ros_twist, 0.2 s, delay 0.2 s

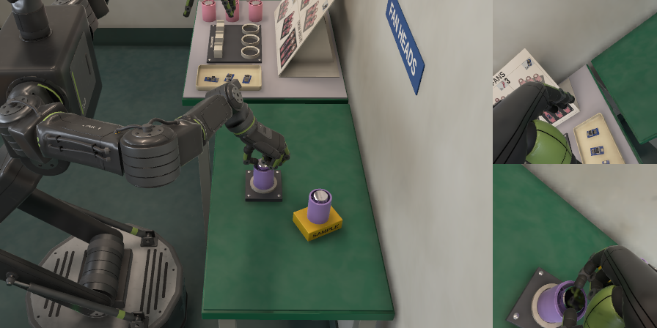R 516 -119 73, -6 0 -100, 100 -5 -6, 17, tips 17 22 107, 18 63 108, 6 44 64, -10 42 57, -22 41 52. L 382 269 272, 0 0 -100, -100 0 0, 96, tips 15 12 123, 21 -106 124, 4 -106 125, -13 -107 122, -28 -104 102. Camera 446 -1043 952, 2 73 -69, 100 -3 0

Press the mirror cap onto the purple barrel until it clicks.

right_twist: {linear: {x: 0.000, y: 0.000, z: 0.000}, angular: {x: 0.00, y: 0.00, z: 0.00}}
right_gripper: {position: 0.023}
right_thumb: {thumb_x: -0.002, thumb_y: -0.025, thumb_z: 0.001}
right_index: {index_x: 0.000, index_y: 0.023, index_z: -0.001}
right_middle: {middle_x: 0.000, middle_y: 0.000, middle_z: 0.000}
right_ring: {ring_x: 0.000, ring_y: 0.000, ring_z: 0.000}
right_little: {little_x: 0.000, little_y: 0.000, little_z: 0.000}
left_twist: {linear: {x: 0.000, y: 0.000, z: 0.000}, angular: {x: 0.00, y: 0.00, z: 0.00}}
left_gripper: {position: 0.096}
left_thumb: {thumb_x: 0.000, thumb_y: 0.000, thumb_z: 0.000}
left_index: {index_x: 0.000, index_y: 0.000, index_z: 0.000}
left_middle: {middle_x: 0.000, middle_y: 0.000, middle_z: 0.000}
left_ring: {ring_x: 0.000, ring_y: 0.000, ring_z: 0.000}
left_little: {little_x: 0.000, little_y: 0.000, little_z: 0.000}
